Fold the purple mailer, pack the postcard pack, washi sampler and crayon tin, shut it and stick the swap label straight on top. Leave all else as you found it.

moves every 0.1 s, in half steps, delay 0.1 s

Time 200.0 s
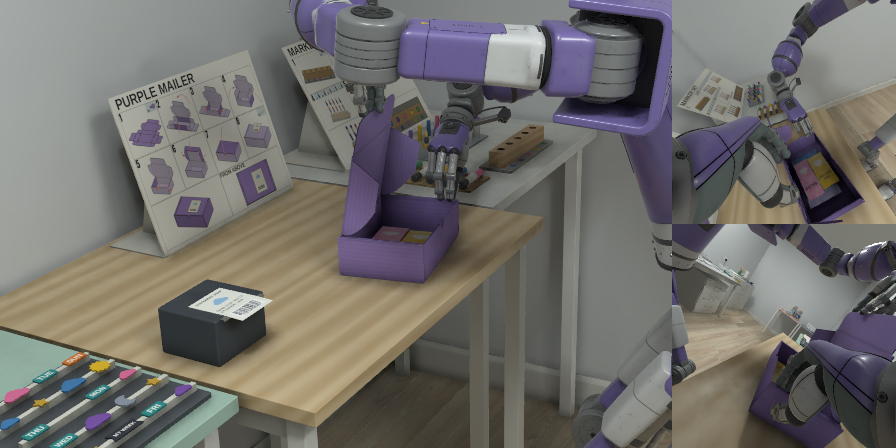C521 R544673735486594467465465413026t515526624i524567625m506567625r490540566e623610786 L510622703507597479464482408040t515481624i523426625m506426625r490460566e508578621

L522512491511500530500t501499501e505480462
Ri500499501 L519514492512500532500
L517518494512500534500
L515526494512500532500i499500500
L515534492512500532500
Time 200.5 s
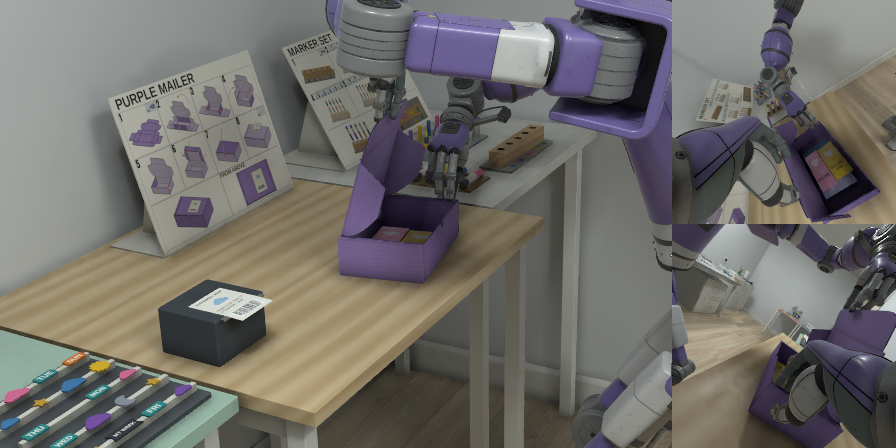C521 R544673735486593467465465413025t515526624i524567626m506567625r490540566e623610786 L515624701478597489469482407041t515482625i525426625m506426625r490460566e509573611

L510540491514500532500t501496500
Ri500500499m501500502 L506548492514500532500
L501550496514502532500t500496499
L498552499513502530500e496532501
L492554502508500519500t499496499
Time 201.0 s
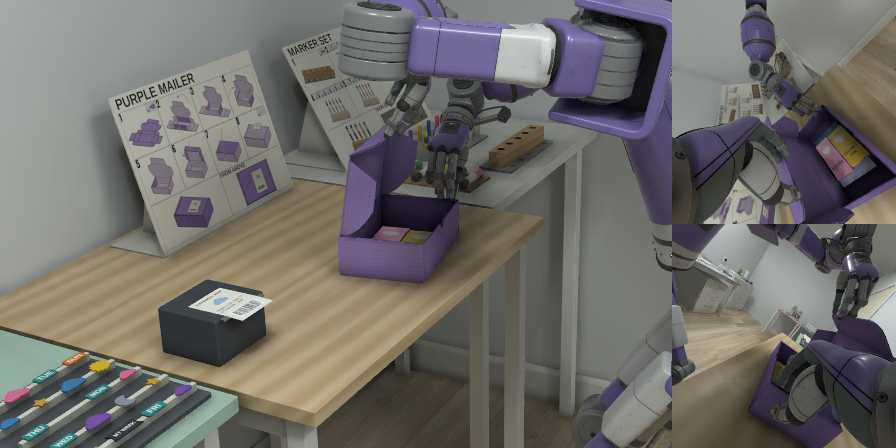C521 R544673735486593467465464413026t515526624i524567626m507567625r490540566e623610786 L519630700451587499474484405042t516482625i524425625m505425625r490460566e509576608

L484556504502500508500
Rm500500501 L471556507t499500500m502499502
L469542507497498497500t500502500i498501500m502499502
Rm499500501 L494512499494498485500t500502500m502498502
L518480490492500475500
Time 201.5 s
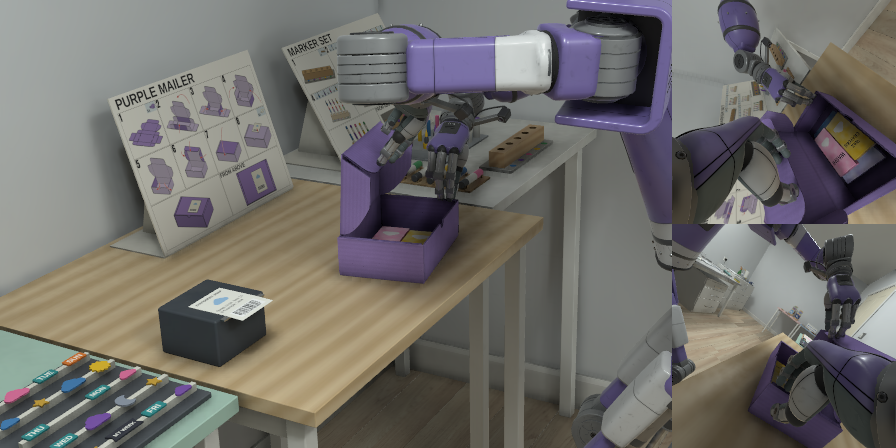C521 R544673735486594467465465413026t515526624i524567625m507567625r490540566e623610786 L515644701442581504475487404037t515479624i523426625m506427625r490460566e508584609

L517458484498502467500i501500500
L504450483506502464500m500498500
L493442481510504463500
L488440482512504462500
L486440485512504462500m499500500
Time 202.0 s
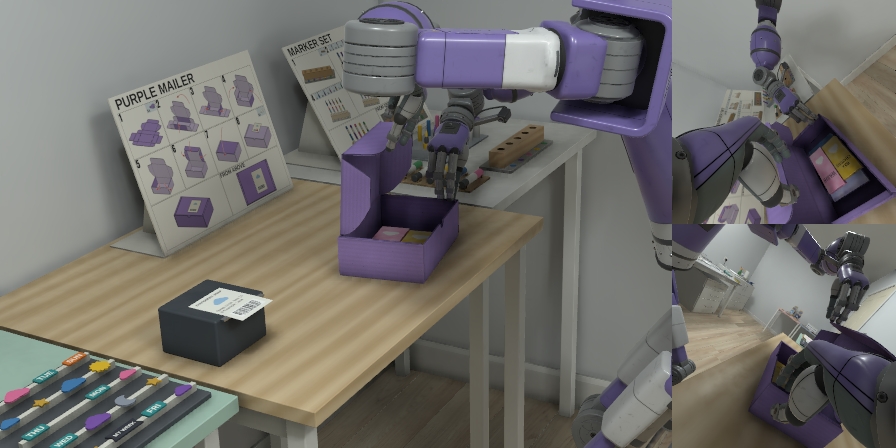C521 R544673735486593467465465413026t515526624i524567625m506567625r490540566e623610786 L519633697468594507469496405040t515480624i524426625m507425626r490460566e511578599

L489446486513504466500
Ri500500501 L492470494508502480500m499501499
hold
hold
L498500500
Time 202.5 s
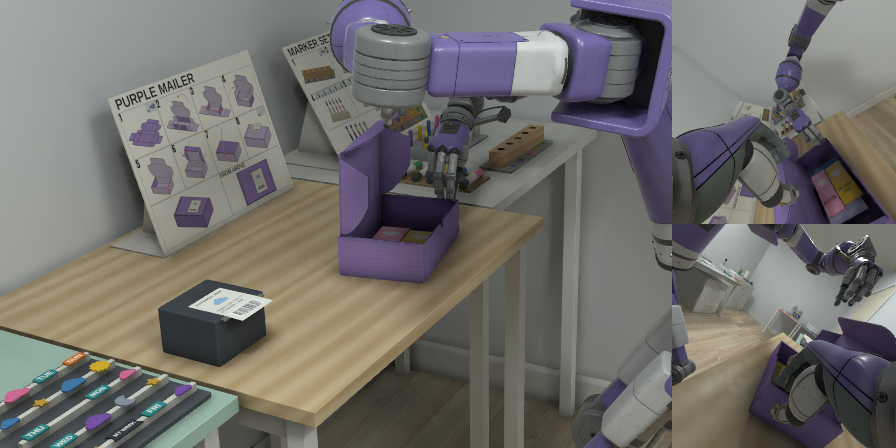C521 R544673735486594467465465413026t515526624i524567626m506567625r490540566e623610786 L518623694490598515467511406039t515480624i524426625m506426625r490460566e514579591

R500506502t500497500i500503500m500503502 L495500497501500498500t500504500i500496500m500496500
R503482512t500492500i500509499m500510502 L487502489507500488500t500507500i500493500m500493500
R504452524499500496500t500487500i500516499m500517501 L479504480513500478500e513526466
R498428542491500496500t500489500i500512499m500512499 L476504475517502475500
R491420556484502493500i500505500m500504498 L475506473516502474500
